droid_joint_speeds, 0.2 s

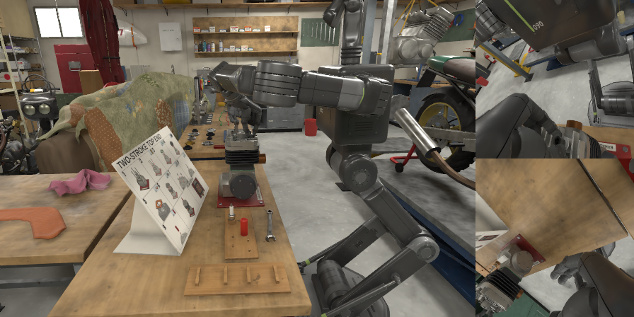R joints 103 71 -109 82 -32 88 -101, 412 -304 264, -26 97 0, 2 1 -100, 66, tips 15 6 124, 24 87 125, 6 88 126, -10 40 66, -21 39 59. L joints 103 35 -94 102 135 -80 -78, 348 68 255, 1 -1 -100, 77 64 0, 0, tips 14 -36 124, 16 -59 127, 7 -45 63, -10 -43 56, -22 -42 51. Torso joints 296. Base. Camera 364 1035 499, 3 -94 -33, -100 -3 -2

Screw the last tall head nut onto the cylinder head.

[0.00, 0.00, 0.00, 0.01, 0.00, -0.01, 0.00, 0.31, 0.000, 0.000, 0.000, 0.000, 0.000, 0.000, 0.000, 0.000, 0.000, 0.000, 0.000, 0.000, 0.000, 0.000, 0.000, -0.08, -0.63, 0.09, -0.47, -0.06, -1.17, -1.52, 1.00, 0.000, 0.000, 0.000, 0.000, 0.000, 0.000, 0.000, 0.000, 0.000, 0.000, 0.000, 0.000, 0.000, 0.000, 0.000, 0.001, 0.000, 0.000, 0.00]
